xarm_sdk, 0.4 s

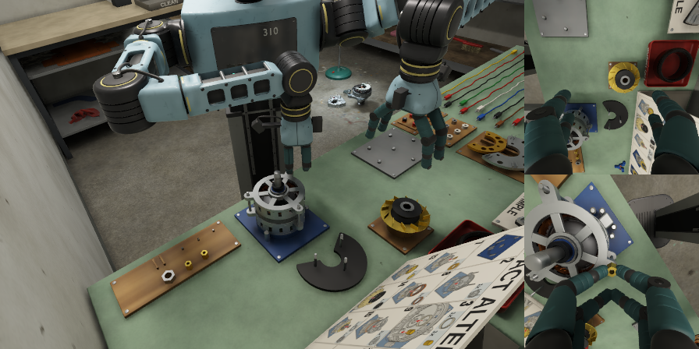R 331 55 121, 0 0 -100, -99 14 0, 6, tips 19 -11 130, 19 12 130, -19 4 128, -19 -5 128. L 423 241 220, 0 0 -100, 87 49 0, 108, tips 19 62 132, 19 -62 131, -19 -62 131, -19 63 131. Base. Camera 917 -51 611, -76 3 -65, 11 99 -9
right.set_servo_cartesian([330.7, 55.0, 121.4, -180.0, 0.3, -98.1])
right.set_gripper_position(44)
right.move_thumb(18.8, -10.5, 129.6)
right.move_index(18.6, 11.5, 130.3)
right.move_middle(-18.6, 4.1, 128.0)
right.move_ring(-18.6, -5.1, 128.0)
left.set_servo_cartesian([423.4, 241.1, 219.6, -180.0, -0.2, 119.2])
left.set_gripper_position(824)
left.move_thumb(18.8, 62.0, 131.5)
left.move_index(18.6, -62.5, 131.4)
left.move_middle(-18.6, -62.3, 131.1)
left.move_ring(-18.6, 62.5, 131.1)
base.move(0.0, 0.0, 0.0)

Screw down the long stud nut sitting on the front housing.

right.set_servo_cartesian([337.9, 52.3, 121.9, -180.0, 0.0, -123.4])
right.set_gripper_position(84)
right.move_thumb(18.8, -14.4, 129.8)
right.move_index(18.6, 14.7, 130.3)
right.move_middle(-18.6, 7.6, 128.4)
right.move_ring(-18.6, -8.5, 128.3)
left.set_servo_cartesian([422.9, 240.9, 219.8, -180.0, -0.2, 119.2])
left.set_gripper_position(829)
left.move_thumb(18.8, 62.3, 131.4)
left.move_index(18.6, -62.9, 131.2)
left.move_middle(-18.6, -62.8, 131.8)
left.move_ring(-18.6, 62.9, 131.5)
base.move(0.0, -0.2, 0.0)
